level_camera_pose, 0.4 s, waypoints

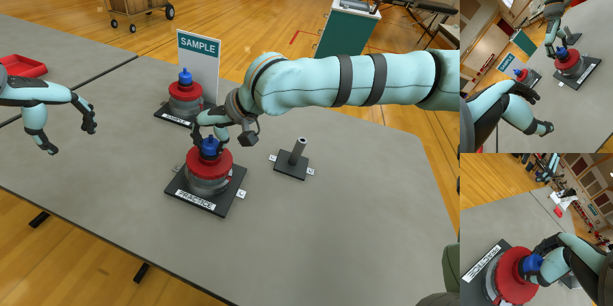R -11 327 335, -1 100 2, -89 -1 45, 30, tips 9 18 104, 18 59 105, 2 63 105. L -229 255 261, 0 100 0, -47 0 -88, 48, tips 13 -9 105, 18 -69 106, 4 -69 105. Base. Head -24 32. Camera 1258, 7 71 70, 99 -10 0
R497582334499600502411499545030t500500500i500500500m500500500 L443564315500600500453500412048t500500500i500500500m500500500 B500500500 E500500

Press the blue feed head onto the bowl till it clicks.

R498581334500600502411499545015t509537484i499477492m501485495 L443564316500600500453500412048t500501500
